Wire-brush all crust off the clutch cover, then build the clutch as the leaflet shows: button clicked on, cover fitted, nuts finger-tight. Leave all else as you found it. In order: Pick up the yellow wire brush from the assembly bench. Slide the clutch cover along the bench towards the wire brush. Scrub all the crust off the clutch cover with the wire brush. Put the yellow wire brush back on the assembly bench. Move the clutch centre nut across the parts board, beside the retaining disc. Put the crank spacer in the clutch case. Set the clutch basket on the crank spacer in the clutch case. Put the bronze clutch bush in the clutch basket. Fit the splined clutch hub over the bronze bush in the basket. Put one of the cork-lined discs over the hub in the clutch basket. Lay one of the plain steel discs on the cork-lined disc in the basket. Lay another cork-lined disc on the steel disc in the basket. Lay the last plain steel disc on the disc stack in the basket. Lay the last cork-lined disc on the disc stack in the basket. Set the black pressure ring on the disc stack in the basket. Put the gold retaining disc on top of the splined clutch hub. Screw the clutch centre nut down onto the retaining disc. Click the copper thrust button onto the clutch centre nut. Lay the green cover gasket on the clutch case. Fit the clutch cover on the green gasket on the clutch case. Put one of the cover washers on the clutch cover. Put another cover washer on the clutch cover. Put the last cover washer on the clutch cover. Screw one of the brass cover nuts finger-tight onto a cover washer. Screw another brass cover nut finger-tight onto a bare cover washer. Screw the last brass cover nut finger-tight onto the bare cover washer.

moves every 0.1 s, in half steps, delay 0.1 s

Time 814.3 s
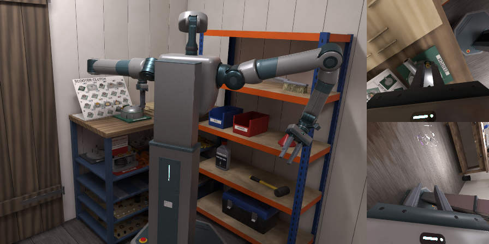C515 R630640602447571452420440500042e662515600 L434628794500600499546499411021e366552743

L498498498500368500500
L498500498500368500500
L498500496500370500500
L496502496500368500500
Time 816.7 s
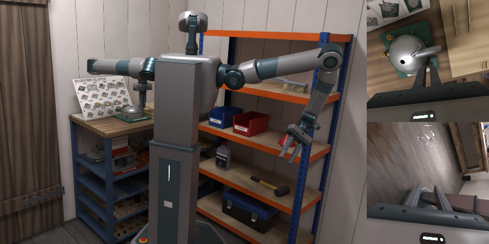C515 R630640602447571452420440500042e663515600 L434628794500600500586500551012e366552743

L498500498500632500500
L498500498500632500500
L498500498500630500500
L498500498500630500500
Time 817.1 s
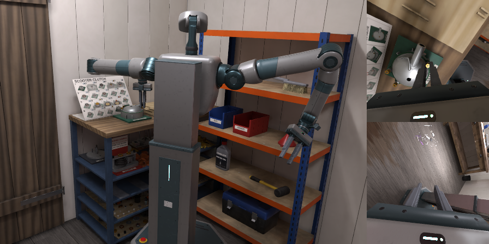C515 R630640602447571452420440500042e663515600 L434628794500600500596500471012e366552743

L498500498500632500500
L498500498500632500500
L498500498500632500500
L498500498500632500500
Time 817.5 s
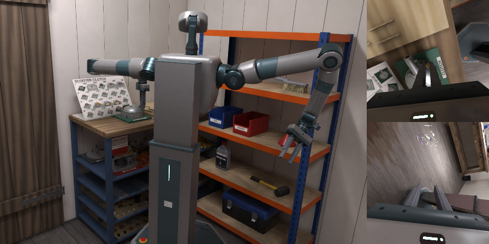C515 R630640602447571452420440500042e663515600 L433628794500600500543500410012e366552743

L498500498500630500500
L498500498500630500500e502496504
L498500498500630500500
L498500498500632500500
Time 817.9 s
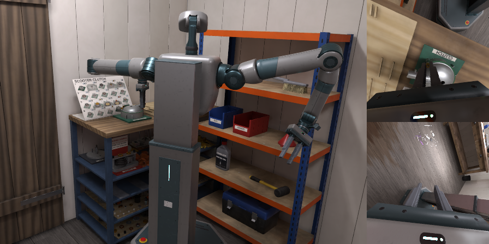C515 R630640602447571452420440500042e663515600 L433628794500600500463500407012e366552743

L498500498500632500500
L498500498500632500500
L498500498500632500500
L498500498500632500500
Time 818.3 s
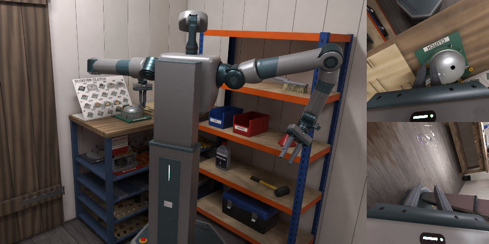C515 R630640602447571452420440500042e663515600 L434628794500600499407500464012e366552743

L498500498500610500500
L498500498500568500500
hold
hold
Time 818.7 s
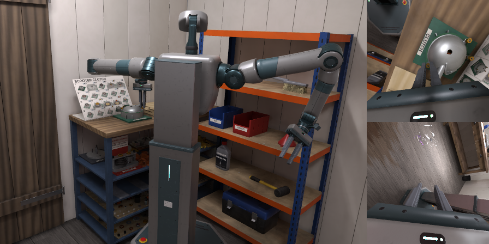C515 R630640602447571452420440500042e663515601 L433628794500600499402500521013e366552743

L498500500502506500500
hold
hold
L498500500502504500515
L498500500500504500508
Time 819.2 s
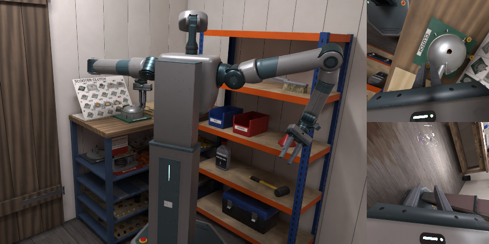C515 R630640602447571452420440500042e663515601 L433628794500600499403500522013e366552743

hold
hold
L492500502502482502500
L494498502502438502500
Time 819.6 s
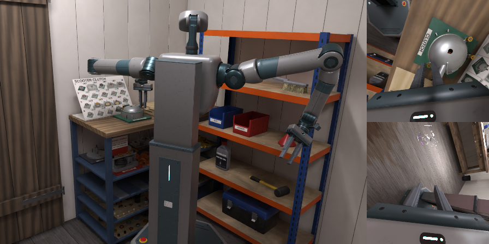C515 R630640602447571452420440500042e663515600 L434628794500600499403501522020e366552743

L492498500502398502500
L494500496500376502500
L498500496500368500500
L498502494500366500500
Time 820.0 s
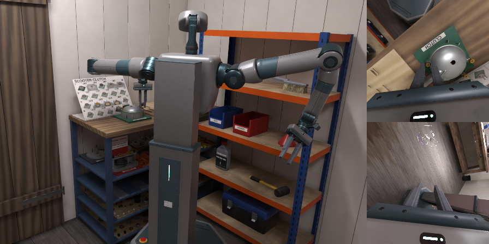C515 R630640602447571452420440500042e663515601 L433628795500600500408500462021e366552743

L498502494500366500500
L498504496500366498500
L500502496500368498500
L500500500500368498500
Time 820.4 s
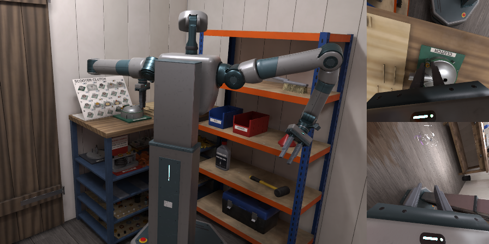C515 R630640602447571452420440500042e663515601 L433628794500600500468500405021e366553743

L500498498500388500500
L500500498500432500500
L500500498500472500479
hold
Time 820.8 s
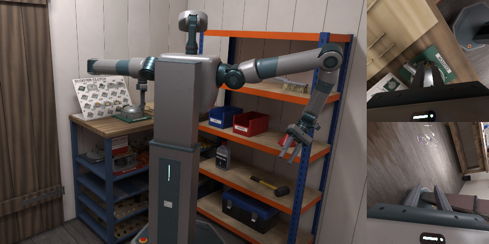C515 R630640602447571452420440500042e663515600 L433628794500600500527500404021e366553743

hold
hold
L500498498500522500500
L500498498500566500500
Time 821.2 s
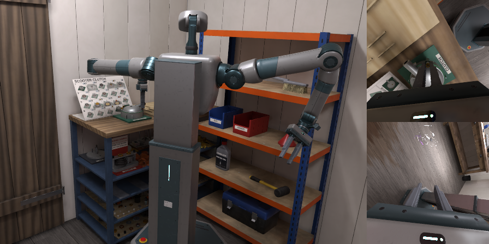C515 R630640602447571452420440500042e663515600 L433629794500600500528500404013e366553743

L500500498500606500500
L498500498500628498500
L498500498500632500500
L498500498500634500500
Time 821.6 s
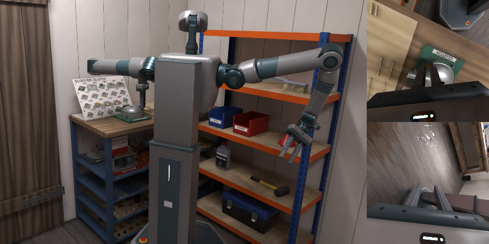C515 R630640602447571452420440500042e663515601 L434629794500600500465500406014e366553743

L498498498500632500500
L498500498500634500500
L496500500500636500500
L496500502500636500500
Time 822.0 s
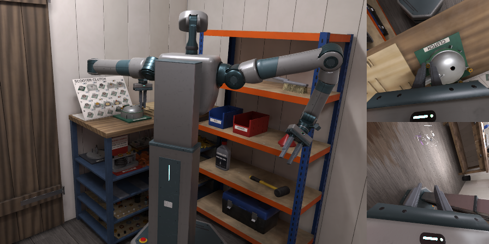C515 R630640602447571452420440500042e663515600 L434628794500600500407500463015e366553743

L498500500500612500500
L498500498500568500500
hold
hold
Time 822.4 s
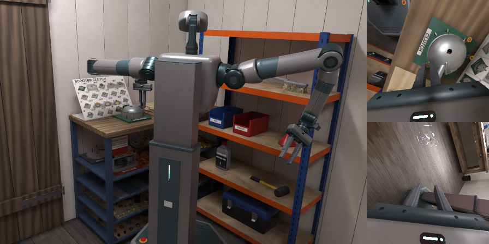C515 R630640602447571452420440500042e663515600 L434629794500600500403500523013e366553743

hold
L498500498500502500515
L498500498500502500509
hold
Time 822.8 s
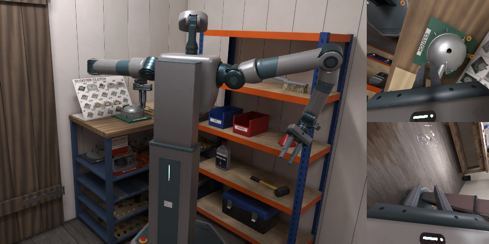C515 R630640602447571452420440500042e663515600 L435628794501600499403501524023e366553743

hold
L492500500500496502500
L492498500500458502500
L492498500500414502500
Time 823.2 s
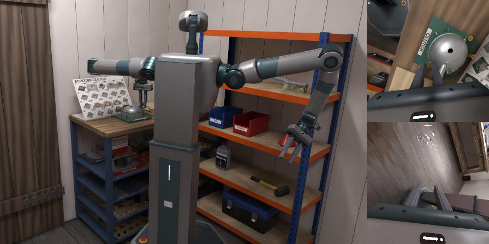C515 R630640602447570452420440500042e663515600 L434628794501600499402501522021e366553743

L492498498500382502500
L496500496500370502500e498496502
L498500496500366500500
L498502494500366500500
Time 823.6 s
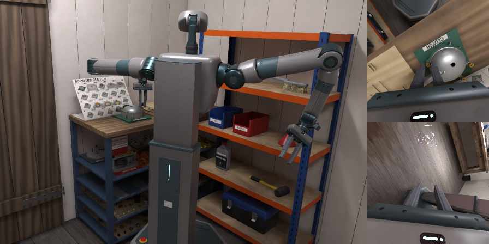C515 R630640602447571452420440500042e663515601 L433628795500600500412500453021e366553743

L498504496500366500500
L500504496500366498500
L500502498500366498500
L500498500500372498500
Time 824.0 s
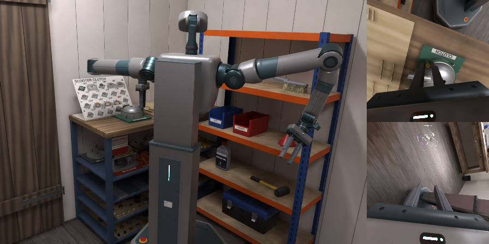C515 R630640602447571452420440500042e663515601 L433629794500600500477500403022e366553743

L500498500500410500500
L498500498500454500479
L498500498
hold
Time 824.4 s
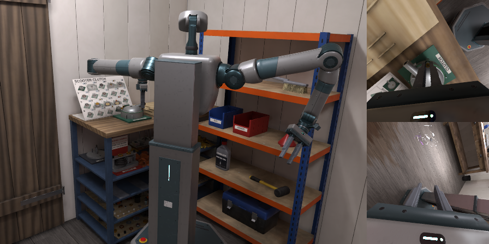C515 R630640602447571452420440500042e663515600 L433628794500600499528499404013e366553743

hold
L498500498500506500500
L498500498500544500500
L498500498500588500500
L500500498500620500500
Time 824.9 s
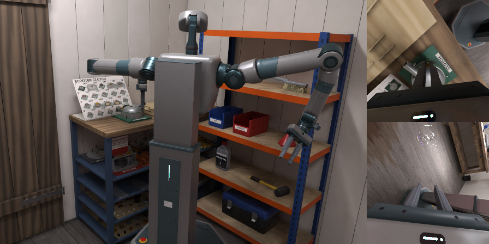C515 R630640602447571452420440500042e663515600 L433628794500600500514500401014e366553743

L500500498500632500500
L500500498500634500500
L500500498500634500500
L498500498500632500500
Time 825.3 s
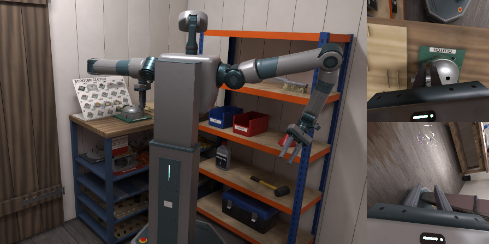C515 R630640602447571452420440500042e663515600 L434629794500600500437500422013e366553743

L498500498500634500500
L496500500500634500500
L498500500500630500500
L498500500500592500500
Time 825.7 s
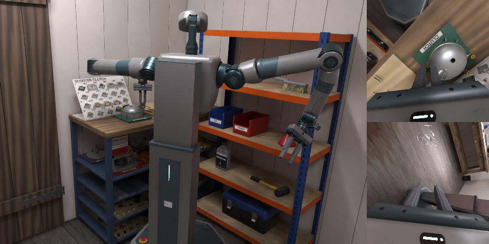C515 R630640602447571452420440500042e663515600 L433629794500600500400500494014e366553743

L498500498500546500500
hold
hold
L498500500500502500500
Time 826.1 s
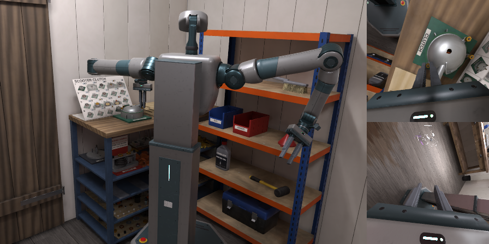C515 R630640602447571452420440500042e663515600 L433629794500600500403500523012e366553743

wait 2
L498500500500502500515
L498500500500500500509
L488500504502496502500
L492498502502460500500
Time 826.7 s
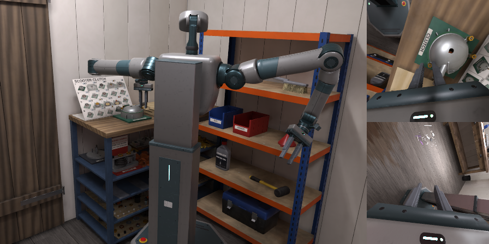C515 R630641602447570453420440500042e663515600 L434628794500600499403500524021e366553743

L492498500502414502500
L492498498500382502500
L496500494498370502500e500494504
L498500494500366500500
